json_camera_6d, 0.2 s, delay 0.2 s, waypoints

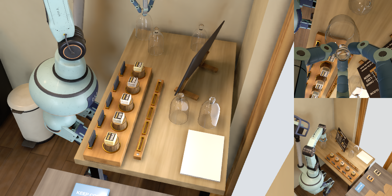R -12 -372 1383, 1 64 77, 93 27 -24, 18, tips 0 -18 146, 15 9 146, -14 7 146. Base. Camera 1013, 0 -69 -72
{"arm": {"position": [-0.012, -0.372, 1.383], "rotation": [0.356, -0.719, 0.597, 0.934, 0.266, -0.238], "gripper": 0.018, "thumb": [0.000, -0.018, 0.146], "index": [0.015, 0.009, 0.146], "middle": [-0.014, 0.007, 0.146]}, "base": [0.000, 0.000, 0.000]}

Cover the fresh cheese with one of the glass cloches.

{"arm": {"position": [-0.032, -0.281, 1.321], "rotation": [0.729, -0.535, 0.427, 0.683, 0.533, -0.499], "gripper": 0.003, "thumb": [0.000, -0.001, 0.138], "index": [-0.005, -0.005, 0.134], "middle": [0.006, -0.004, 0.134]}, "base": [0.000, 0.000, 0.000]}
